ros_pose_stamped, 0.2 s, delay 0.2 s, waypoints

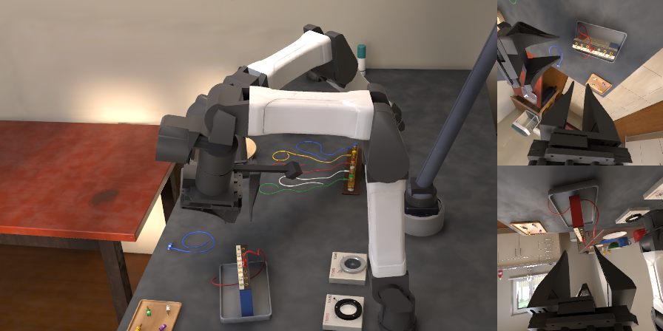R 361 166 950, -14 73 -66, -98 -21 -2, 46. L 348 271 1038, 26 -32 -91, -11 93 -35, 21. Camera 138 1240 1764, 15 -83 -54, -99 -13 -7
right_pose: {position: {x: 0.3609, y: 0.1656, z: 0.9504}, orientation: {x: -0.712, y: 0.570, z: 0.312, w: 0.265}}
right_gripper: {position: 0.0462}
left_pose: {position: {x: 0.3484, y: 0.2715, z: 1.0383}, orientation: {x: -0.078, y: 0.975, z: -0.172, w: 0.120}}
left_gripper: {position: 0.0213}

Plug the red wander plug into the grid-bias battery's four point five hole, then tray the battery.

finished: true
